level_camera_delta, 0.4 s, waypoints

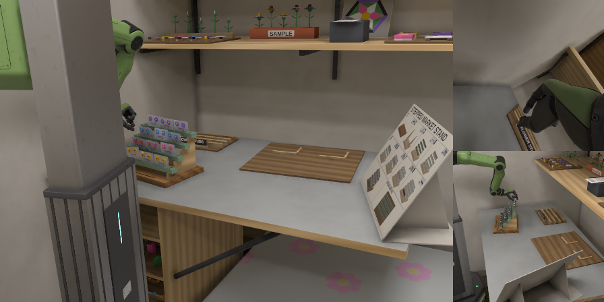R -396 429 1754, 48 77 42, -2 -47 88, 0, tips 20 36 124, 21 60 125, 6 34 78, -10 33 67. Base. Camera 559, -1 30 95, 100 3 0

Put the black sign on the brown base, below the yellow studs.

R589494609503504502500i500500500m500500500r500500500 B500500500
